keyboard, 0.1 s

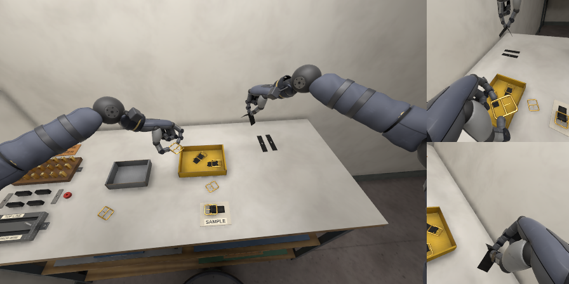R 145 377 527, -16 98 10, -61 -18 77, 0, tips 16 40 123, 16 54 124, 7 45 63, -10 43 56, -22 42 51. L -136 429 386, 35 89 -29, -62 -1 -78, 21, tips 17 -21 107, 17 -70 108, 6 -44 66, -10 -42 59, -21 -41 53. Base. Head 0 46. Camera 619, 0 72 69, 100 0 0

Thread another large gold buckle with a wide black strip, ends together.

R> a12 r22 s10 i1 q5 j1 L> d13 r18 w10 q3 x4
